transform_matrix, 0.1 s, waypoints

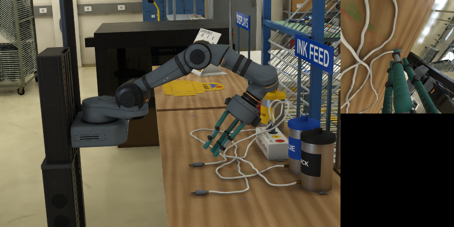R 454 -246 61, -62 -4 -78, -33 -89 31, 34. Base. Camera 250 -1930 636, 4 97 -25, 100 -5 -3
matrix: 0.712 -0.332 -0.619 0.454 -0.450 -0.892 -0.039 -0.246 -0.539 0.306 -0.785 0.061; gripper: 0.034
base: 0.000 0.000 0.000

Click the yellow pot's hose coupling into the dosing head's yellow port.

matrix: 0.709 -0.326 -0.626 0.449 -0.452 -0.891 -0.048 -0.248 -0.541 0.317 -0.779 0.054
base: 0.000 -0.001 0.000
